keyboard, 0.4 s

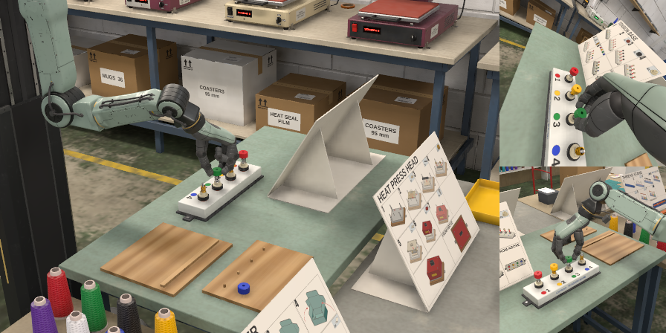R -109 888 1828, -1 100 0, 88 1 48, 19, tips 19 37 148, 31 75 150, 8 75 150, -14 50 70. Base. Camera 988, -1 43 90, 100 2 0

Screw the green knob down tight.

> a1 r1 w1 e26 x15 ring 0 1 -2
